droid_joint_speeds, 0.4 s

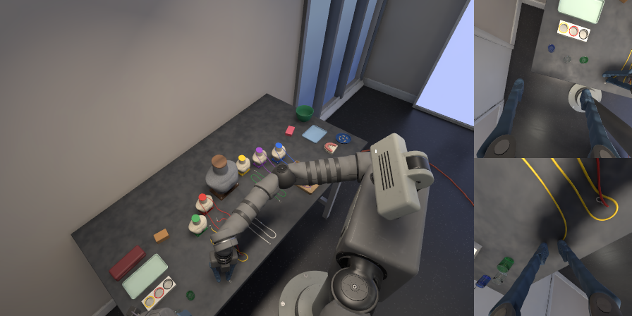R joints 78 -19 -92 61 -126 88 -76, 453 281 869, 2 20 -98, -75 -65 -14, 21. L joints 81 87 -65 102 131 -118 46, 451 544 1068, 17 -2 -98, -15 -99 0, 124. Camera 158 538 1999, 37 -55 -75, -87 -49 -7

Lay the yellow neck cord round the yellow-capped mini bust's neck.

[-0.02, -0.02, -0.02, 0.15, 0.06, 0.01, -0.52, 0.82, 0.00, 0.00, 0.00, 0.00, 0.00, 0.00, 0.00, 0.00]
